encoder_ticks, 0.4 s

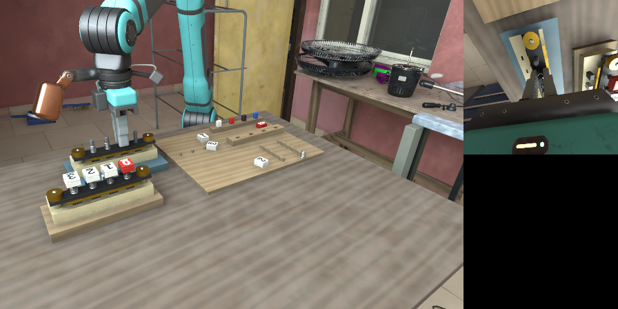R joints 59 11 95 0 74 45, 419 -606 78, 0 0 -100, 97 -26 0, 12. Camera 1017 -971 402, -55 69 -47, 77 64 5
2725,2177,3126,2049,2887,2564,12

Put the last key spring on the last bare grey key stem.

2724,2177,3119,2048,2896,2565,23
